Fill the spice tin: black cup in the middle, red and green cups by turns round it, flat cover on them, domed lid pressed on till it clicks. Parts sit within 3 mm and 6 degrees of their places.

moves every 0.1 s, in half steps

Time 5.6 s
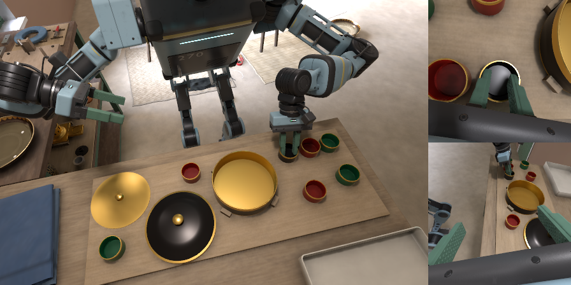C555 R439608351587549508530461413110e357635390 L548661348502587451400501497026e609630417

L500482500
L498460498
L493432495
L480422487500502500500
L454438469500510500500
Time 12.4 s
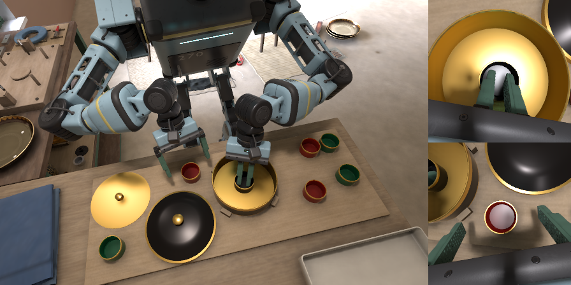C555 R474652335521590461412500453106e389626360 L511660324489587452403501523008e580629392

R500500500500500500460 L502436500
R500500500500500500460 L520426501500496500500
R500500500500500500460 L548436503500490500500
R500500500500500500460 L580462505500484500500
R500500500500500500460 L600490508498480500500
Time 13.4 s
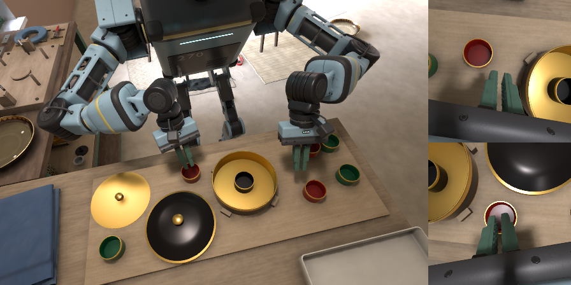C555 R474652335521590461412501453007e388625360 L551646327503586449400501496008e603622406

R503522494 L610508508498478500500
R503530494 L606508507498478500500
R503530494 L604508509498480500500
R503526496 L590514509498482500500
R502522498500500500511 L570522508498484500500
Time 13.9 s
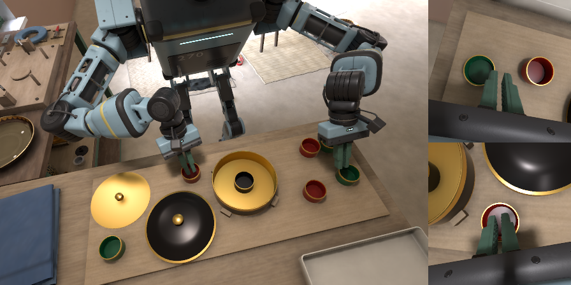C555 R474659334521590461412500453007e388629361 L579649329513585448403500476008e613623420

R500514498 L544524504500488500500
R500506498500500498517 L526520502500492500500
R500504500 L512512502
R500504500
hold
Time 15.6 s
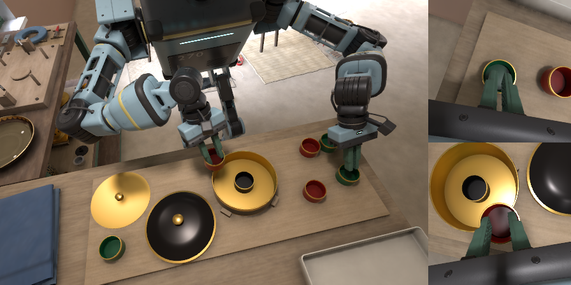C555 R495643334526590465418501442026e407620353 L586653329516584449404500470008e615624423

R564518503500486498500
R542516502498490498500
R524516501498492500500
R512510502500494500500
hold
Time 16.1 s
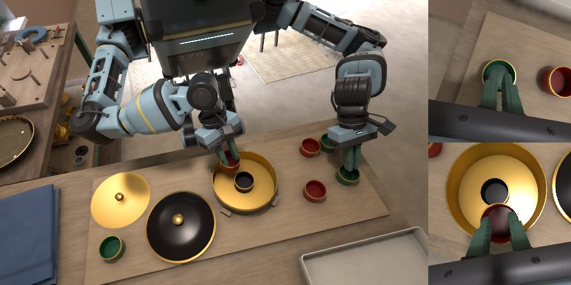C555 R504647335529590467423501436026e415622352 L586653329516585449404500470008e615624423

hold
hold
R498510500
R498520502500500498500
R497524504
R497522504500500498500
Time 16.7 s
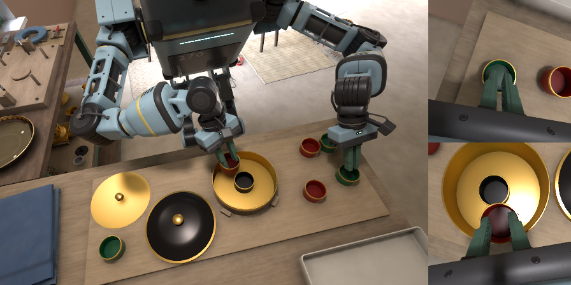C555 R504650335530590467423502436026e414624353 L586653329516585449404500470008e615624423

R498522502
R498524500
R500528500
R500530500
R500528500
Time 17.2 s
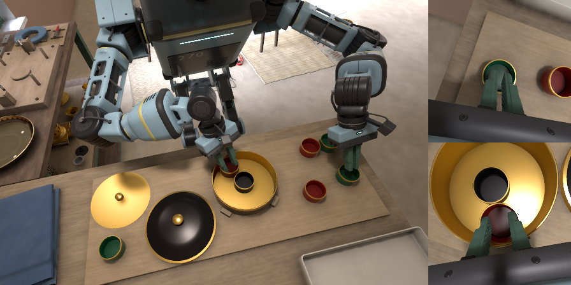C555 R503657335530589467423502436026e412628354 L586653329516585449404500470008e615624423

R500520500
R500510500
hold
hold
R500502500500500500495
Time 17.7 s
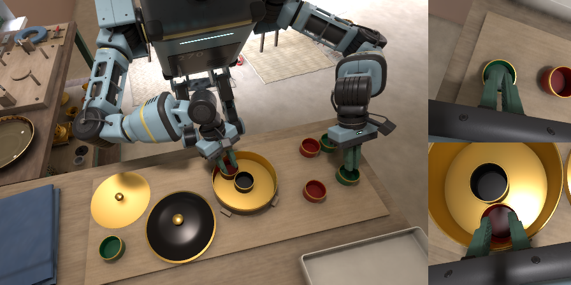C555 R503660335530589467423502436023e412630354 L586653329516584449404500470008e615624423

hold
hold
hold
R500480500500500500488 L501506496
R500448500 L501514492500500502500
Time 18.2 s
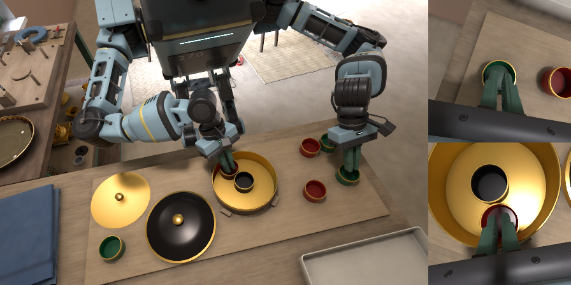C555 R503657335530589467423502436008e412629354 L586654329516584449404500470008e615624423

R493422495500502500500 L501522490
R478414485500504500500 L503526492e498500498
R456434467498510500500 L501524494e500502500
R432466452498518500500 L501518496
R417496444498522500500 L498514498500500500510
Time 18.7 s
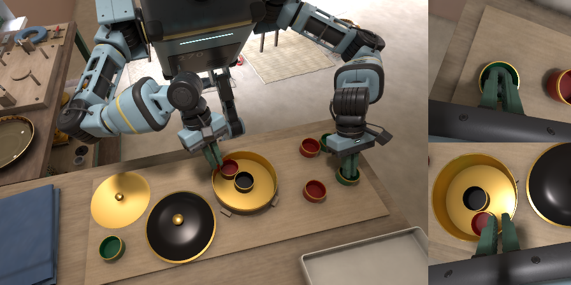C555 R492641327527589463417502444008e407620353 L586660327515585449404499470008e614626423

R410506439496522499500 L500508500
R412510439496520499500 L500504500500500500520
R414510439498520500500e434496521 L502502500
R414510439498522500500
R412508439496522499500
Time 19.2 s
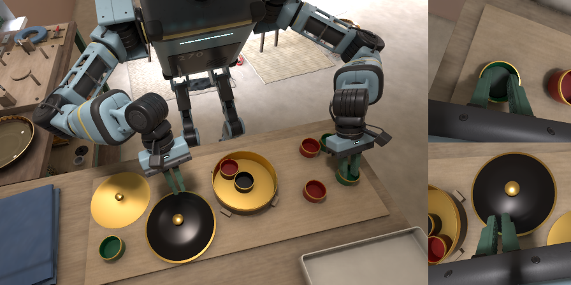C555 R468644311520588456408501461008e389620358 L586661327515585449404499470025e614626423

R411510441496522499500 L500502500
R412510439496522499500
R414510439496520499500 L500492500
R413510441496520499500 L496472499
R413510443498522500500 L482446497500502500500
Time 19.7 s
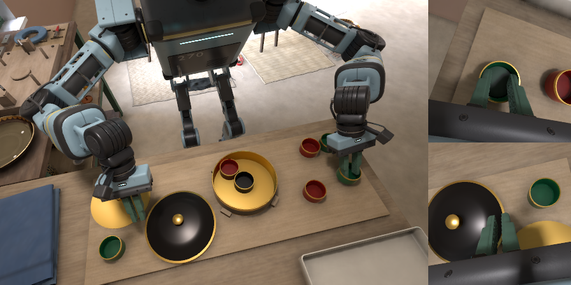C555 R444647295511586450402501480008e378621364 L586657327515585449404499470025e614625422

R415512443498520500500 L458428496500506500500
R426518449496518499500 L432432494500512500500
R441526461496516499500 L408448491500520500500
R459528474498512500500e491502507 L395470489500524500500
R476524484498510500500 L391488488500524500500
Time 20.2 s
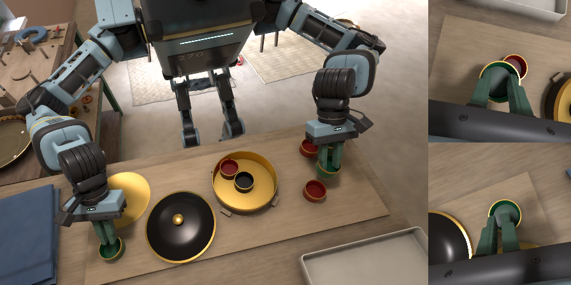C555 R427652284504585448400501495008e373621367 L564643325507585447401499486025e608621412

R489514492 L388498490500522500500
L388500492500522500500
L388500490500522500500e449496450
R500500500 L388500490500522500500
L388500490500522500500
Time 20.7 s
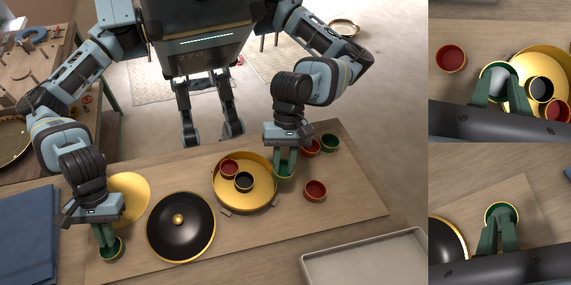C555 R427654283503585447400501497008e373622368 L533644323496585447400500507025e595621399

L390500490500520500500
L390500490500518500500
L390502492498518502500
L402506494498518502500
L420510495500518500500
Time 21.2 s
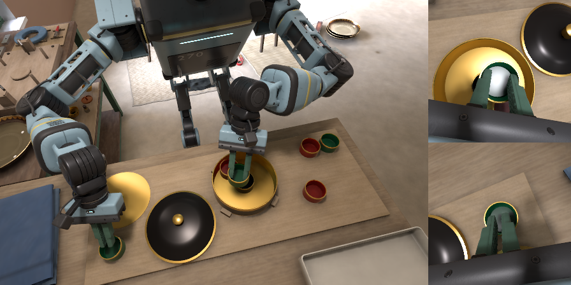C555 R427654283503585447400501496008e373622368 L505645321487585448403500524025e577621389

L442510496500516500500
L464510499500512500500
L484508500500508500500
L494504499
hold
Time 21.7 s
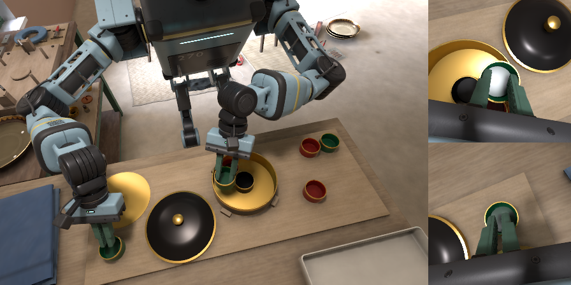C555 R427654283503585447400501496008e373622368 L498647321483585450405500532025e571622386

hold
hold
L500510500500500502500
L496520499
L496524499
L496522499
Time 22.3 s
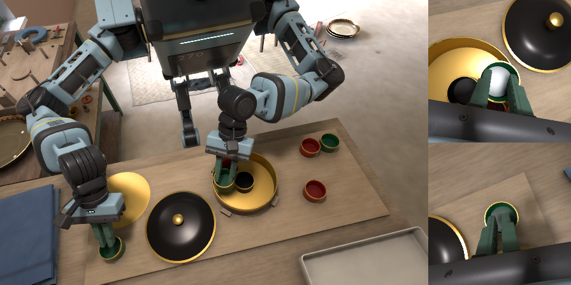C555 R427654283503585447400501496008e373622368 L497650321482584449405499532025e571624387

L498522500
L500522500
L500528500
L500532500
L500528500
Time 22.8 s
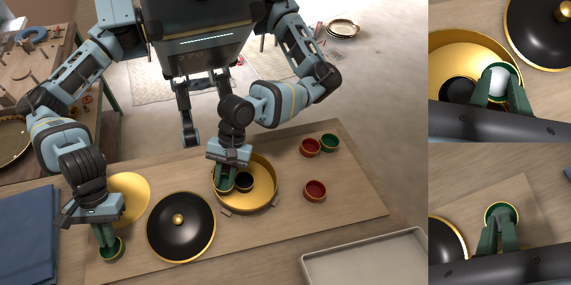C555 R427654283503585447400501496008e373622368 L497657321482584449405499532025e571628388

L500518500
L500510500
hold
hold
L500500500502500500495
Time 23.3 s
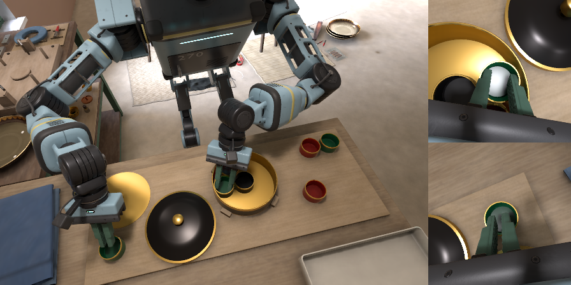C555 R427654283503585447400501496008e373622368 L497660321482584449405499532025e571629388

hold
hold
hold
L500480500498500502489
L500444500
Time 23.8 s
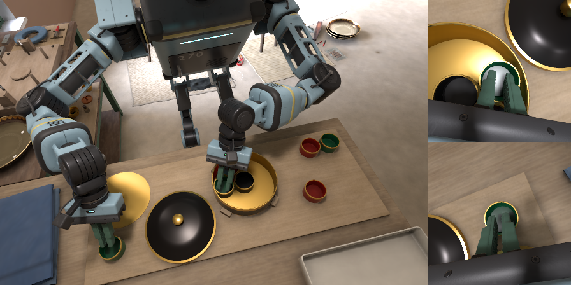C555 R427654283503585447400501496008e373622368 L497658321482584450405498532008e571629388

L514424498500496500500
L539426497502492498500
L569452496500488500500
L596482496500484500500
L610504496500480500500e566496532
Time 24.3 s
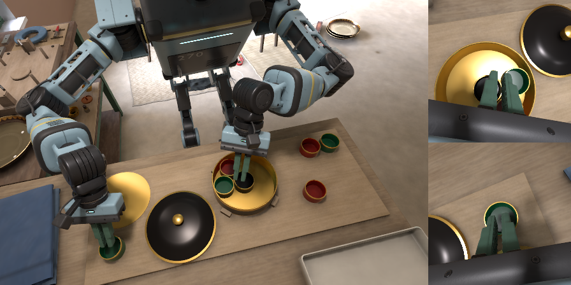C555 R427654283503585447400502496008e373622368 L511644320486584448403498523008e579622390

L614508496500478498500
L614508496500478498500
L614508496500480500500
L612508494500480500500
L610510496500480498500
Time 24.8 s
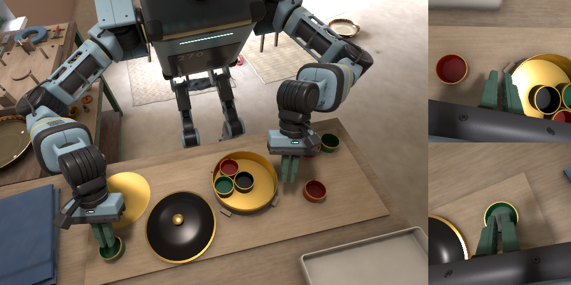C555 R427654283503585447400501496008e373622368 L542646318497584447400499504008e596622400

L595516497500482498500
L575526499500484500500
L549530499500488500500
L527528498500492500500
L512518498500494498500
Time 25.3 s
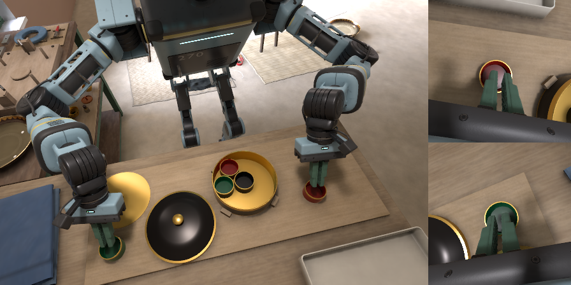C555 R427654283503585447400501496008e373622368 L559652317504584447400499491008e602624407

hold
L500502502500500500500
hold
L500500500
L501504496
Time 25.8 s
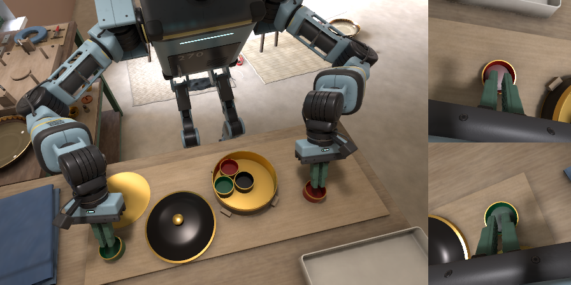C555 R427654283503585447400501496008e373622368 L560653317505585447401500490008e602625407

L499514494
L499524494
L501526494
L501522494
L501518496
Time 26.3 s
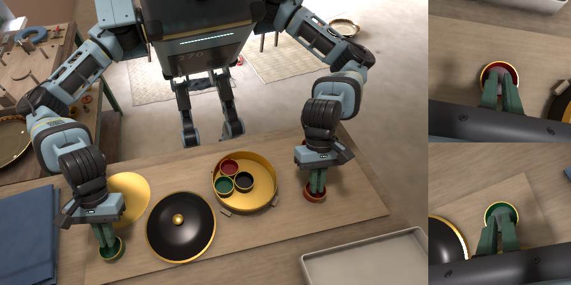C555 R427654283503585447400501496008e373622368 L560659316505585447401500489008e601627407

L500514498500500500510
L500508500
L500504500500500500521
L500502500
hold
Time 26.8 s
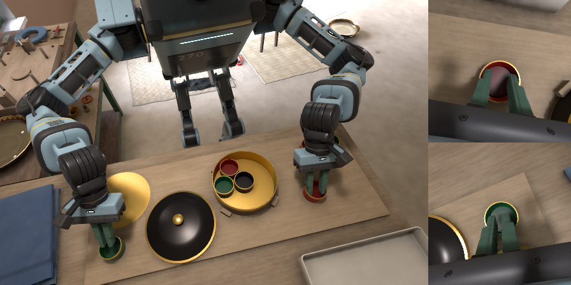C555 R427654283503585447400501496008e373622368 L560661315505584447401500490025e601628407

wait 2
L500502500
L498492500
L496472499
L480444497500502500500
L456426496500506500500
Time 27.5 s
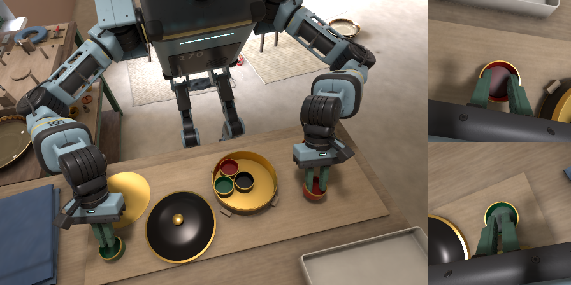C555 R427654283503585447400501496008e373622368 L557653315505585447400500491025e600626405

L430430492500512500500
L409450489500518500500e460472458
L395474487500520500500e452480457
L391490488500520500500
L389498488500518500500
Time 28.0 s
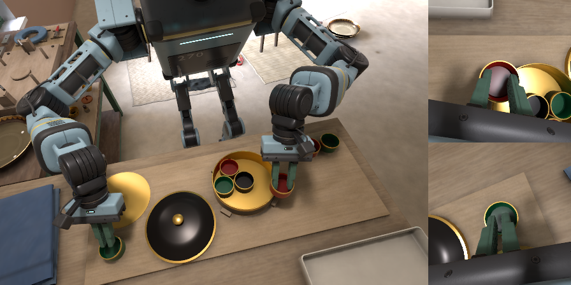C555 R427654283503585447400501496008e373622368 L531644313496585447400500507025e588620394

L393502489500516500500
L400504490500516502500
L416508492500516502500
L438512495500514500500
L462512497498512500500
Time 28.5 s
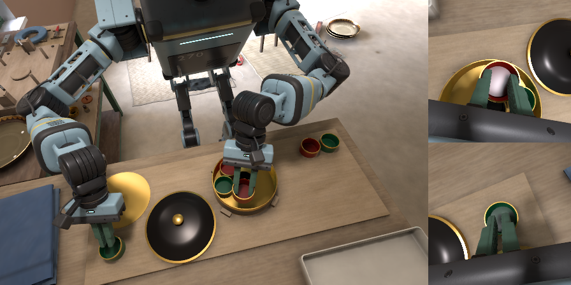C555 R427654283503585447400501496008e373622368 L508646311489585448402500521025e573620387

L482508497498508500500
L494502499500504500500
hold
hold
hold
L500510500
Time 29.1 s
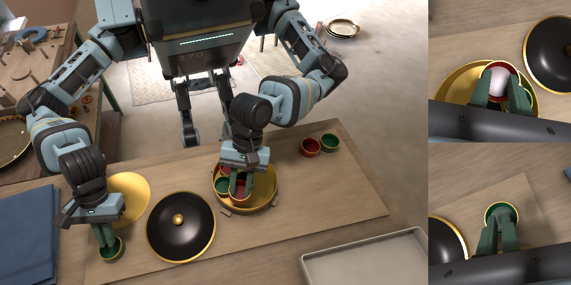C555 R427654283503585447400501496008e373622368 L507646311487585448403500524025e572620386

L498520498498500500500
L499526496
L501524496498500498500
L500524498
L498522500
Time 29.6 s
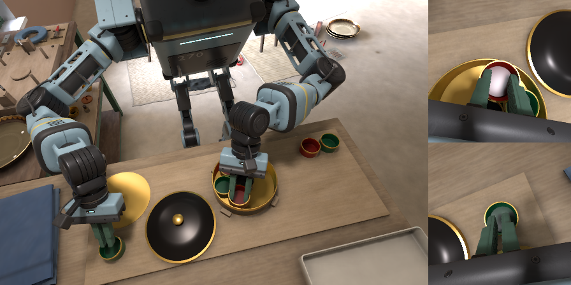C555 R427654283503585447400501496008e373622368 L507653310488584447403501524025e572623387

L500526500
L500532500
L502530500
L500520502
L500510502
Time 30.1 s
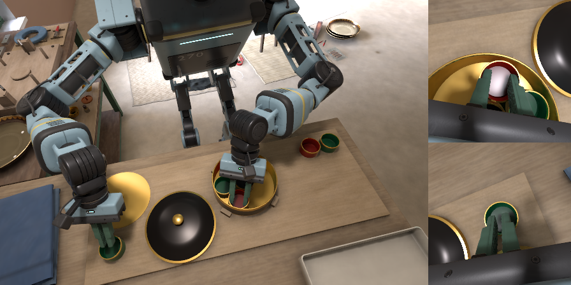C555 R427654283503585447400501496008e373622368 L507660310488584447403501524025e572627388

hold
hold
L500500500500500500495
hold
hold
hold
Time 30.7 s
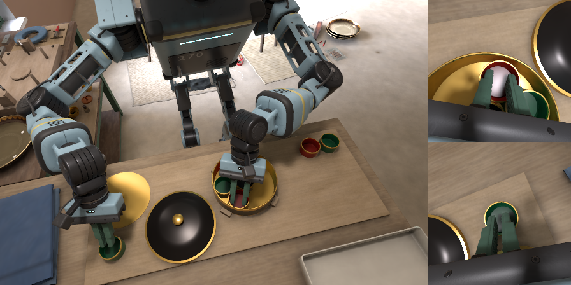C555 R427654283503585447400501496008e373622368 L507660310488584447403501524020e572627388

R500506498 L500482500500500500489
R499514492 L500448498
R499522490 L511426508500498500500
R499526492500502500500 L529428522502494500500
R499524496 L553454540502490500500
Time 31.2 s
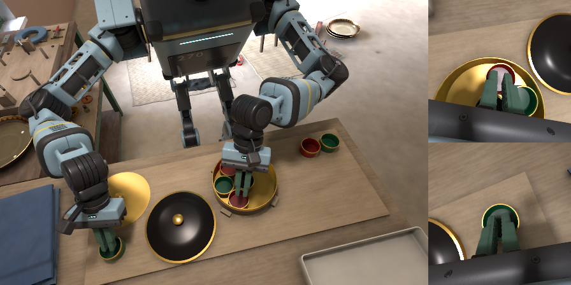C555 R426658282503585447400502497008e374623367 L509647312489584447402501522009e574621387

R501518496 L573484555502486500500
R500514498500500500510 L586504563504482501500
L588510565504482501500
R500504500500500500514 L585508567504482501500
L585510567504482501500
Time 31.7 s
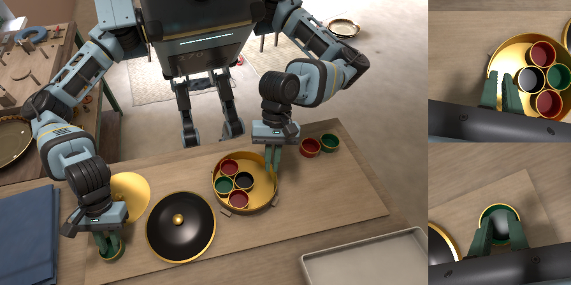C555 R426661281503585447400502497024e374625368 L531646328497585448400500507009e594623399

R500504500 L587510567504482501500e570502565
L587510567504482501500e569498570
L586510565504482501500
L582510562504482501500
R500492500 L571512555502484500500
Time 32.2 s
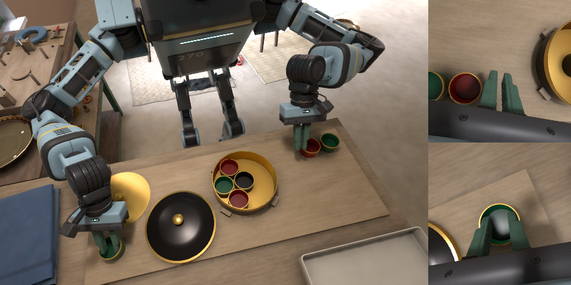C555 R426661281503585447400501497025e374625368 L555648346504587450401499490009e611624418

R500472500 L558520545502486500500
R508442503500498500500 L540524530502490500500
R521418507 L524522518502494500500
R548422515500492500500 L511516510
R581454526502484500500 L503508505
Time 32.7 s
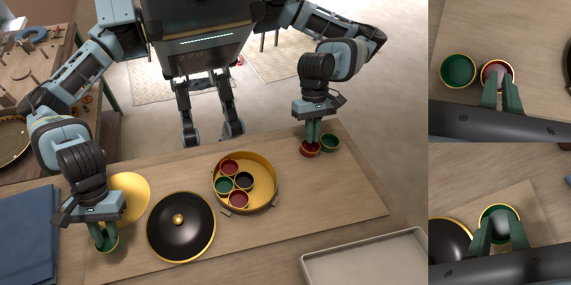C555 R432646283504585447400501494025e377620365 L565653353508587452402499482009e617625428

R602482535500478500500
R608496538500478500500e542500478
R608500538500478500500e546498476
R608500536500478500500
R608500538500478500500
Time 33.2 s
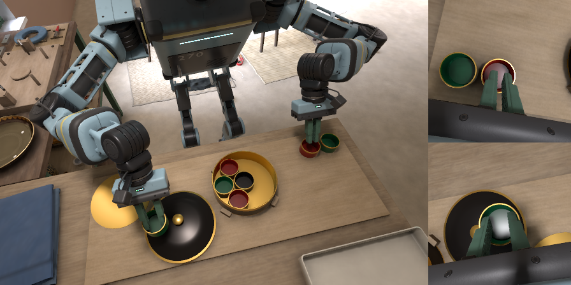C555 R460644292514585449403501474025e389620358 L565654353508587452402499482009e617625429

R608498538500478498500
R610500538500478498500
R610500538500478500500
R610500538500480500500
R606500537500480500500
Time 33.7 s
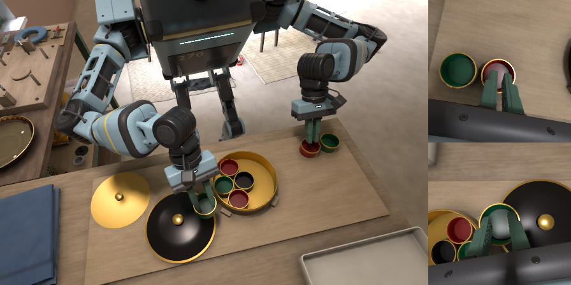C555 R490644302525585453411501455025e407621353 L565653353508587452402499482009e617625429

R606500537500478500500
R604498537500480500500
R598502536500482500500
R583508530500484498500
R562512521500486498500
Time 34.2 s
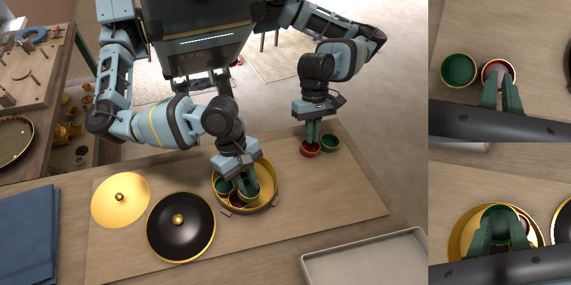C555 R517645312532585459420501440025e427620352 L565653353508587452402499482009e617625429

R538514514500490500500
R519510509500494500500
R508504503
hold
hold
hold
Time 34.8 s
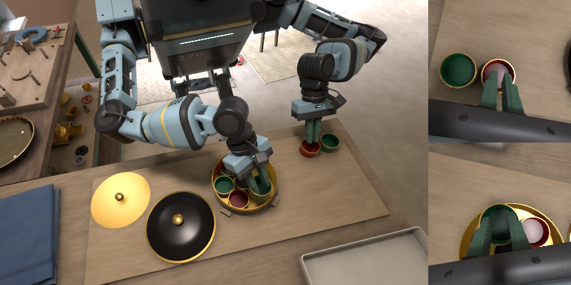C555 R523647314535585461423502436025e431621352 L565653353508587452402499482009e617625429

R500510498498500500500
R502520498496500499500
R502524498
R502522498498498498500
R500522498
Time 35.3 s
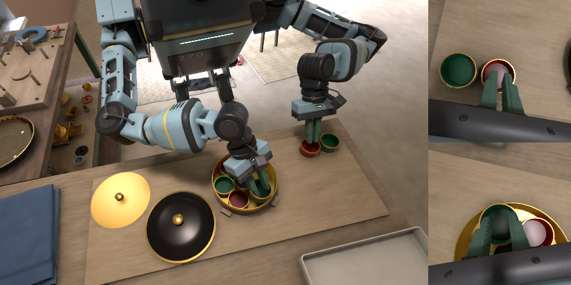C555 R523651313536584459423501436025e431624353 L565653353508587452402499482009e617625429

R498524498
R500526500
R502530500
R500528500
R500520500
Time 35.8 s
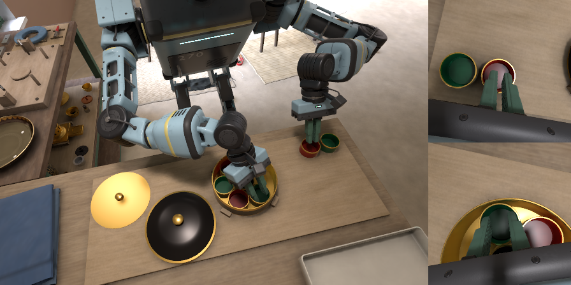C555 R523659313536584459424501435025e430628354 L565653353508587452402499482009e617625429

R500510500
hold
hold
R500502500500500500495
hold
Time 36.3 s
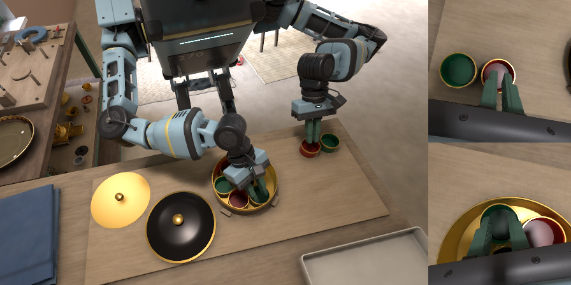C555 R523660313536584459424501435020e430628354 L565653353508587452402499482009e617625429

hold
R500500500
R500480500500500500489 L500506498
R500446500 L503516494
R486424500500504500500e493456489 L503522492
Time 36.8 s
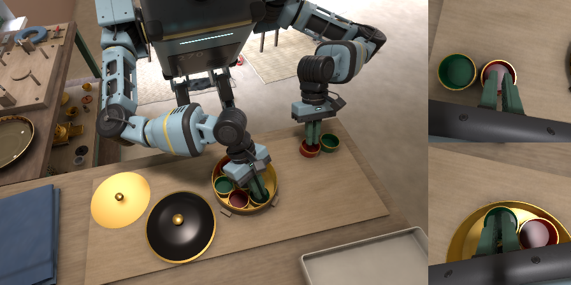C555 R523653313536584459423501436008e430626353 L565656352508587452402499482009e617625429

R459430502500510500500 L501524492
R429454502502514500536 L501524496
R404484504502518500500 L498520498
R392504505502520502500 L500514498500498498510
R388510504504522503500
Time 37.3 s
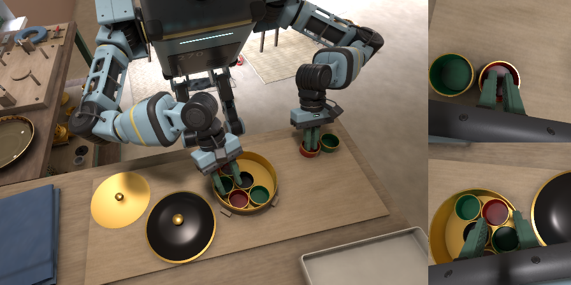C555 R500645314529584455414501448044e414622352 L565661351509587452402500481018e617628429

R388510504504522501500 L500504500500500500519
R388508504502522500500
R388508504502522502500
R388510504504520503500
R388510504504520501500e414492534
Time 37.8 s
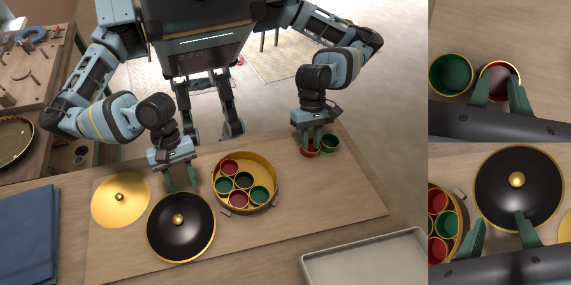C555 R469648316519586452406502466044e390624359 L565661351509587452402500482026e617628429

R390508506502522500500
R390508506502522502500 L498494500
R388508506504522503500 L494476497
R388508504504522501500 L480456485500496500500e489482466
R392508505502520500500 L460446472500490500500e471480435
